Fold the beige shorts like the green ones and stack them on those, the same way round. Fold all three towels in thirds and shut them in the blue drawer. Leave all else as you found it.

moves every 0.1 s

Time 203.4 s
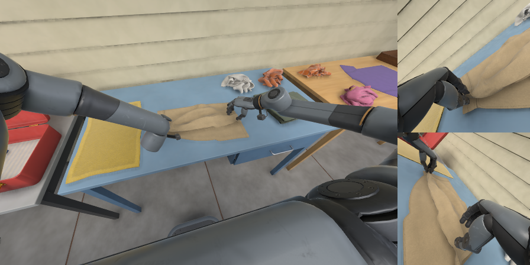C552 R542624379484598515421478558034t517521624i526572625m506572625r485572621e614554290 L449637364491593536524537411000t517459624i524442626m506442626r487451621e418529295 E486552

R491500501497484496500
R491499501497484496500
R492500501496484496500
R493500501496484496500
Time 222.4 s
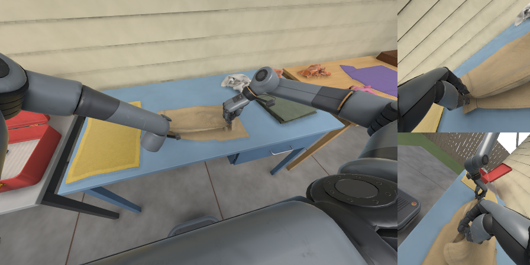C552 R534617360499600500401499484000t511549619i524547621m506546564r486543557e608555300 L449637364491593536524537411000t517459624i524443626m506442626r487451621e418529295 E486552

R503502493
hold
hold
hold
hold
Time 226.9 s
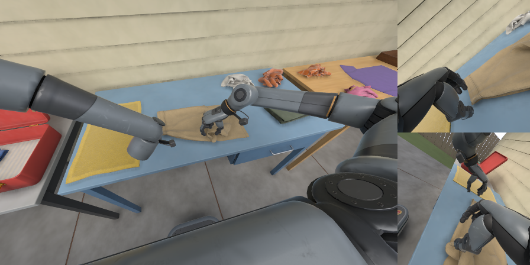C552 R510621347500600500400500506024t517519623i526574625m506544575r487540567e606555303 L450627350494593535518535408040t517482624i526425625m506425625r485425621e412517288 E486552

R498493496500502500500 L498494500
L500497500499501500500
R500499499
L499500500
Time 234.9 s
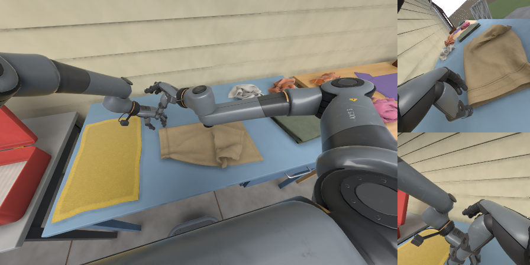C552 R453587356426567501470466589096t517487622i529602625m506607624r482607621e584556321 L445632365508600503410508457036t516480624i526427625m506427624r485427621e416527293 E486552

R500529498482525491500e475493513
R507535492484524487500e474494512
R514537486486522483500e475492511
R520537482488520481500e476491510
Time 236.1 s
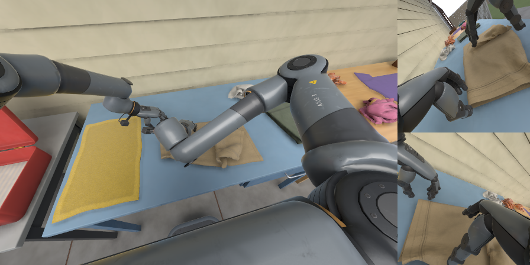C552 R481620338495600508533494594096t517487622i529602625m506607624r482607621e559547330 L445632365508600503410509457036t516480624i526427625m506427624r485427621e416527294 E486552

R511502494500502492500e494497501
R505501497500501496500e498499501
R502500499e498500500
hold
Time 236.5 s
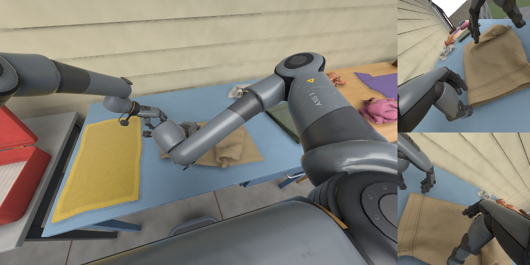C552 R484620336503600508534491594096t517487622i529602625m506607624r482607621e557546330 L445632365508600503410509457036t516480624i526427625m506427624r485427621e416527293 E486552

hold
hold
R491500497500503500500t500505501i500497500m500495500r500495500
R481501495500506500500t500510502i499491500m500489500r501489500
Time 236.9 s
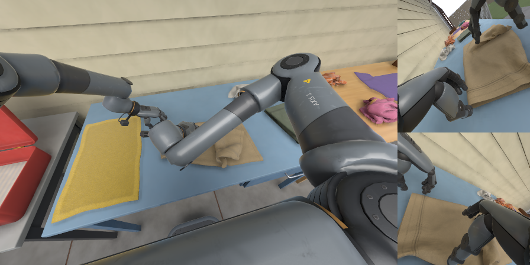C552 R481620335503600508537491592095t517490623i528599626m506604624r482604621e555547330 L444632365508600503410508457036t516480624i526427625m506427624r485427621e416527293 E486552

R472504494500510500500t500511501i499490499m500488500r501488500
R465507492500513500500t500513500m500488500r501489500e453506500
R462509491499514500500t500512500i499494499m500488500r501488500e446496495
R464511491500514500500t500513500i499490500m500488500r501488500e445492490
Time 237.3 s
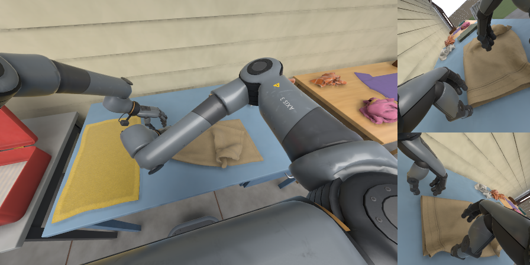C552 R467624332505600507554492584067t517505623i527588625m506588624r484589621e536549329 L445632365508600503410508457036t516480624i526427625m506427624r485427621e416527293 E486552

R466515491500514500500t500514500i499487500m500488500r501489500e447494486
R469517492500513500500t500513500i499488500m500488500r501488500e454503485 Le499500500
R475516494500511500500t500502500i500499500m500499500r501494500e466510487
R483515496500508500500t501510499i500495500m500497500r501494500
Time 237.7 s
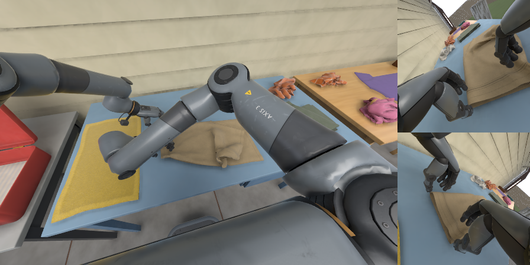C552 R455630329507600506569491572045t517516624i526578625m506579624r485577621e517549323 L445632365508600503410509457036t516480624i526427625m506427624r485427621e416526293 E486552

R492508498500504501500t500501500m500496500
R498502499t500503500m500495500r500497500
Rt499500500m500499500
Rt500512498i499493499m500498499
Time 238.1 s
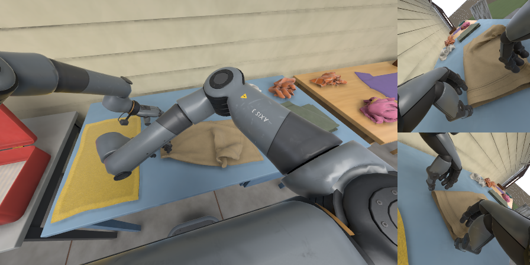C552 R453631329506600506570491571037t517520623i526573625m506575624r485574621e514551322 L444631365508600503410508457036t516480624i526427625m506427624r485427621e416526293 E486552

R500501500t500501500i500499500m500499500
R500503501t501505500i500497500m500497500 L500503500
R500507501t500494501i500503500m500499500 L500507500
R501511501 L499512500
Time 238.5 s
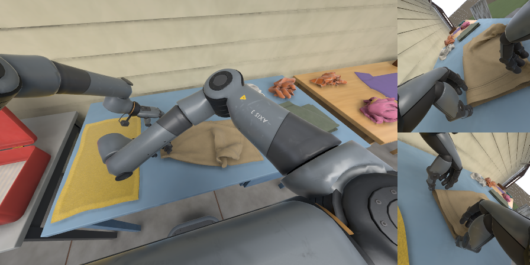C552 R453634329506600506570492571032t517523623i526571624m506572624r485574621e514552322 L444633365508600503410509457036t516480624i526427625m506427624r485427621e416527294 E486552

R501513502i500503500m500501500 L498515499
R500512502 L498513499
R500509501 L499509500
L500504500
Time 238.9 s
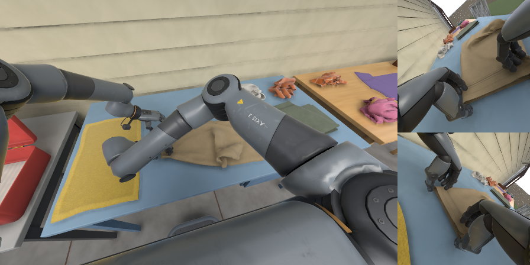C552 R454638329506600506570492571036t517520623i526573624m506573624r485574621e514555321 L444638365508600503410509457036t516480624i526427625m506427624r485427621e416531295 E486552

hold
hold
R500501501 L500501500
R500502501 L500502500
R501502500 L500503500
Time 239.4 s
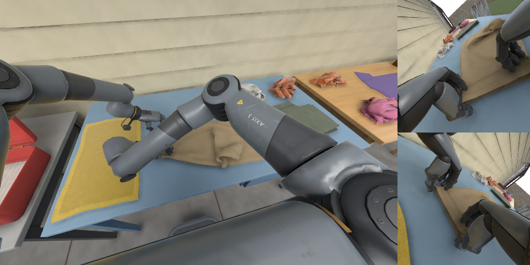C552 R454639330506600506570492571036t517520623i526573624m506573624r485574621e513555321 L444639365508600503410509457036t516480624i526427625m506427624r485427621e416532295 E486552

R501502500 L500503500
R500503500 L500503500
R500503500 L501502500
R500503500 L501502500
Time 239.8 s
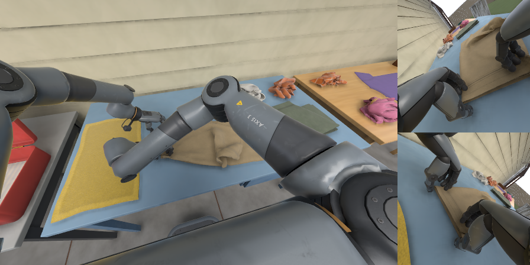C552 R454640330506600506570491571036t517520623i526573624m506573624r485573621e513556321 L444640365508600503410509457036t516480624i526427625m506427624r485427621e416533295 E486552

L500503500
R501502500 L500503500
Rm500500501
Ri500500501 L500502500
R500502500 L500503500
Lm500499501
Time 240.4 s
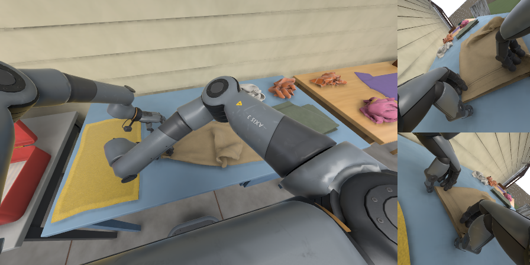C552 R454640330506600506570491571036t517520623i526572625m506573625r485573621e513556322 L444641366508600503410509457036t516480624i526427625m506427624r485427621e416534296 E486552

hold
Lt501500500
Ri500501500
R501503500
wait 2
R500503500500500499500t500505500i499494500m500495500r500495500 L501503500500500500500t500495500i500505500m500506500r500505500
R501503501502501497500 L502503501501500499500
R501503501503501497500i499494500m500495500r500495500 L502503501i500505500m500506500
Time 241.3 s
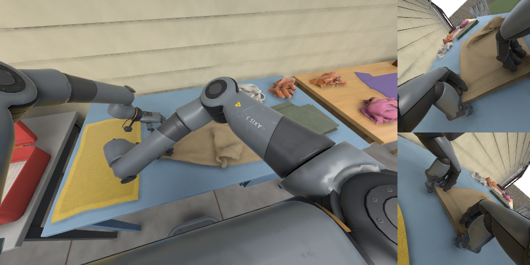C552 R454640330509599508570488570030t517523623i526569625m506570625r485570621e512557321 L444641366509600504410510458030t517477624i526430625m506431625r485431621e415534295 E486552

R501503501t500504500i499493499m500495500r500494500 L501503501500500499500t500496500i500505500m500506500r500505500
R502503502t500504500i499493499m500495500r500494500 L501503501t500496500i500505500m500506500
R503503502t500504500i499493500m500495500r501494500 L502503501t500496500i500505500m500506499r500505500
R502503502t500504500m500495500r501494500 L502503501t500496500i499505500m500506499r500505500
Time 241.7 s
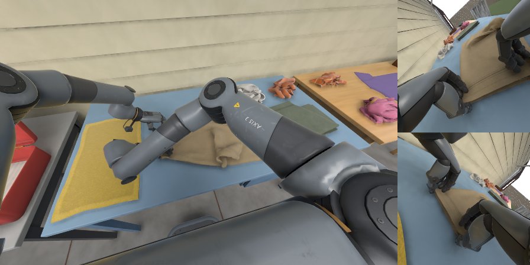C552 R455640331509599510570486570021t517526624i525563625m506564625r486564621e512557321 L445641366510599505410511458020t517473624i525435625m506437625r486435621e415534296 E486552

R502503502t500505500i499494500m500495500r501494500 L501503501t500495500i500505500m500506500r500505500
Rt500505500i499493499m500495500r501494500 L501503501t500495500i500505500m500505500r500505500
R501503501t500505500i499493500m500495500r501494499 L501504501t500495500i499506500m500505500r500505500
R502504501t500506500i499493500m500494500r501494499 L501504501t500495500i499506500m500506500r500505500
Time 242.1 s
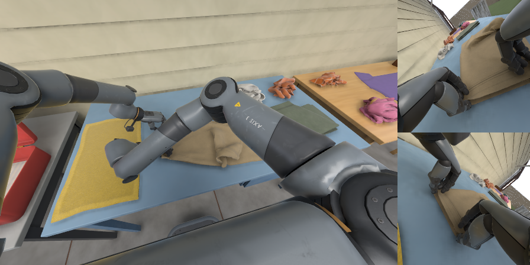C552 R455640332510599510570486570012t517530624i524557625m506560625r487557621e512556321 L446641367510599505410511458010t517468624i525440625m506443625r486442621e416535296 E486552

R502504501t500506500i499492499m500494500r501494500 L501504501t500495500i499506500m500506500r500505500
R502504501t500507500i499492498m500494500r500495500 L501505501t500494499i499507499m500506499r500505500
R502504501t500508499m500493499r500495500 L501505502t500493499i499507499m500507499r500505500
R501504501t499508499m500499499r500496499 L500504501t500493500i499507499r500505500
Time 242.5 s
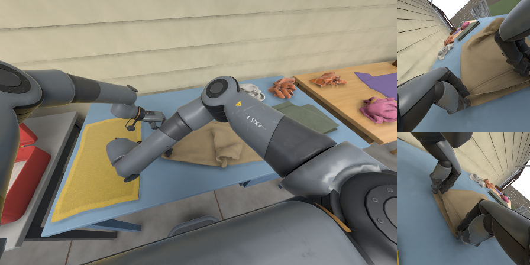C552 R456640333510599510570486570001t518535625i524551625m506554626r487551621e513556322 L448641367510599505410511458001t517465624i524446625m506448625r487448621e416535296 E486552

R501504500t500509497i500495498m500497498 Lt500498499i500502499m500501499r500505500
Rt501520493i499488495m500494497r500498500 Lt501485495i499509497m500505497
Rt503529487i499482492m500490496 Lt503474490i499516494m500509496
Rt503530486i498481491m500491496 Lt504467486i498519492m500511496
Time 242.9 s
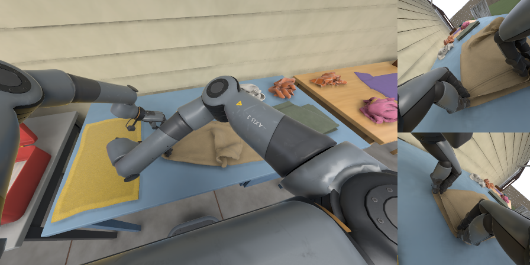C552 R456640333510599510570486570000t517538624i524551625m506552624r487548621e513556322 L448641367510599505410511458000t516464624i524450625m506451624r487452621e417535296 E486552

hold
Lm500509495
L500504501t505468486
Lm500509495
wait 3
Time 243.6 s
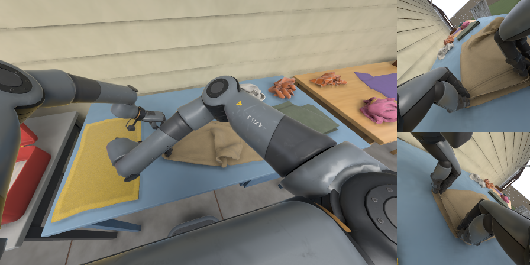C552 R456640333510599510570486570000t517539623i524551625m506552624r487548621e513556322 L448641367510599505410511458000t516463624i524451624m506452625r487453621e417535296 E486552

R501500500 L500500500
R501496500 L500497501
R502492500 L501492501
R502487500 L502486501
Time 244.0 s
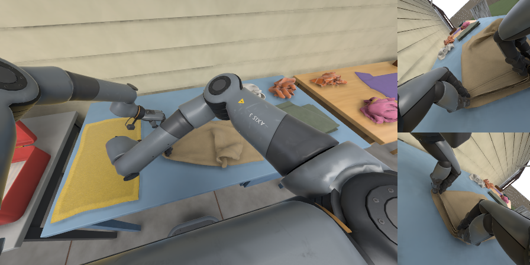C552 R457637332510599510570486570000t517539623i524551625m506552624r487548621e514555322 L448638367510599504410511458000t516462624i524451625m506452625r487453621e417533295 E486552

R502484500 L502483500
R502484500 L502484500
R502487500 L502487500
R501491500 L501491501
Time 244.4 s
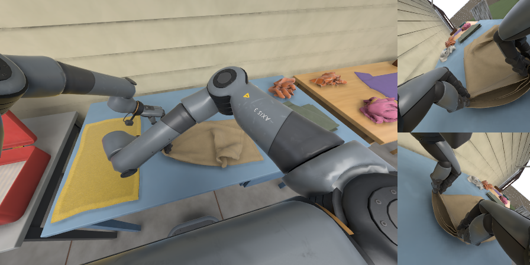C552 R458631333509599510570487570000t517539623i524551625m506552624r487548621e516552323 L449632367510599504410511458000t516462624i524451625m506452625r487453621e417528294 E486552

L500495501
hold
R500500499
hold
Re499496499 L500499500e501499501
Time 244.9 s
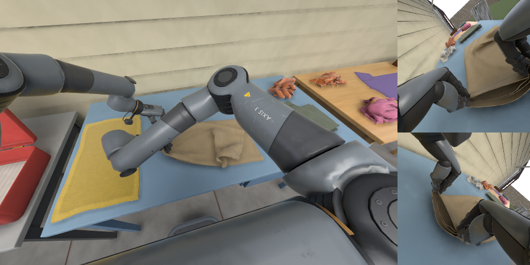C552 R458630333510599510570486570000t517539623i524551625m506552624r487548621e517551323 L449631367510599504410511458000t516462624i524451625m506452625r487453621e417527294 E486552

R500498500 L500497500e501497501
R500494500e500493500 L500494500e500494501
R501490499e500490500 L500491500e500491500
R501486500e500486500 L500486500e500486500
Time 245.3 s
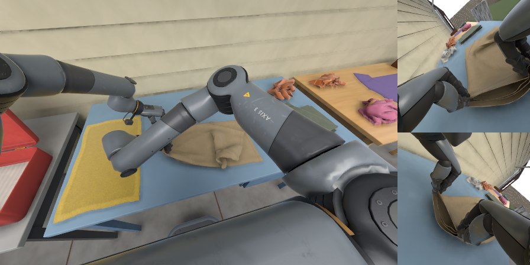C552 R458631333510599510570486570000t517539623i524551625m506552624r487548621e516551323 L449632367510599504410511458000t516462624i524451625m506452625r487453621e418528294 E486552

R500482500e500482500 L500482500e500482500
R500478500e500479500 L500478500e500478500
R500476499e500477500 L500475499e500476499
R500474499e501477501 L500473500e500475499
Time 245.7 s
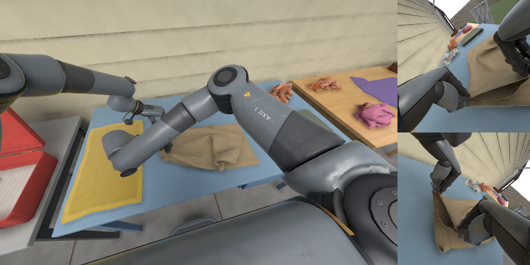C552 R458630333510599510570486570000t517539623i524551625m506552624r487548621e516550323 L449631367510599504410511458000t516462624i524451625m506452625r487453621e418527294 E486552

R500474499e501477500 L500475500e500476499
R500478499e500478500 L500478500e500478500
R500479500e500478500 L500478500e500478500
R500478500e500478500 L500477500e500478500
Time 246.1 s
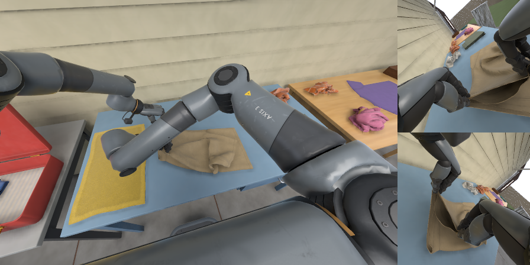C552 R458629333510599510570486570000t517539623i524551625m506552624r487548621e517550323 L449631367510599504410511458000t516462624i524451625m506452625r487453621e417527294 E486552

R500478500e500479500 L500478500e500479500
R500479499e500480500 L500480500e500480500
R500479499e500479500 L500479500e500479500
R500478499e500478500 L500477500e501478500
